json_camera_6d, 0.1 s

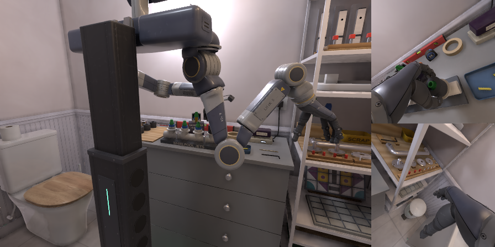R 426 50 633, 0 97 24, 100 0 2, 96, tips 15 -12 123, 21 106 124, 4 106 125, -13 107 122, -28 104 102. L 152 18 1057, 0 97 24, -16 24 -96, 58, tips 15 -10 124, 24 -83 125, 6 -83 125, -10 -40 66, -21 -40 59. Base. Camera 388, -1 -97 -24
{"right": {"position": [0.426, 0.050, 0.633], "rotation": [-0.020, -0.239, 0.971, 1.000, -0.002, 0.020], "gripper": 0.096, "thumb": [0.015, -0.012, 0.123], "index": [0.021, 0.106, 0.124], "middle": [0.004, 0.106, 0.125], "ring": [-0.013, 0.107, 0.122], "little": [-0.028, 0.104, 0.102]}, "left": {"position": [0.152, 0.018, 1.057], "rotation": [0.987, 0.035, -0.159, -0.163, 0.237, -0.958], "gripper": 0.058, "thumb": [0.015, -0.010, 0.124], "index": [0.024, -0.083, 0.125], "middle": [0.006, -0.083, 0.125], "ring": [-0.010, -0.040, 0.066], "little": [-0.021, -0.040, 0.059]}, "base": [0.000, 0.000, 0.000]}

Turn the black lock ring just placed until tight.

{"right": {"position": [0.426, 0.050, 0.633], "rotation": [-0.020, -0.238, 0.971, 1.000, -0.003, 0.020], "gripper": 0.096, "thumb": [0.015, -0.012, 0.123], "index": [0.021, 0.106, 0.124], "middle": [0.004, 0.106, 0.125], "ring": [-0.013, 0.107, 0.122], "little": [-0.028, 0.104, 0.102]}, "left": {"position": [0.153, 0.018, 1.057], "rotation": [0.983, 0.041, -0.180, -0.185, 0.235, -0.954], "gripper": 0.049, "thumb": [0.015, -0.015, 0.124], "index": [0.024, -0.078, 0.125], "middle": [0.006, -0.078, 0.125], "ring": [-0.010, -0.040, 0.065], "little": [-0.021, -0.040, 0.059]}, "base": [0.000, 0.000, 0.000]}
